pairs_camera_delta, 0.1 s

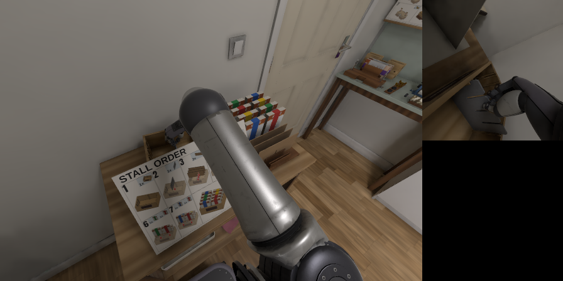R -150 8 705, -16 50 85, -91 26 -33, 0, tips 13 33 104, 20 45 106, 5 45 105, -8 35 48. Base. Head -29 49. Camera 649, 0 -66 -75

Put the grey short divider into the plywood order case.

position x=+0 y=+0 z=+0 thumb thumb_x=+0 thumb_y=-1 thumb_z=+0 index index_x=+0 index_y=-1 index_z=+0 middle middle_x=+0 middle_y=-1 middle_z=+0 ring ring_x=+0 ring_y=+0 ring_z=+0 | base forward=+0 left=+0 turn_left=+0.0
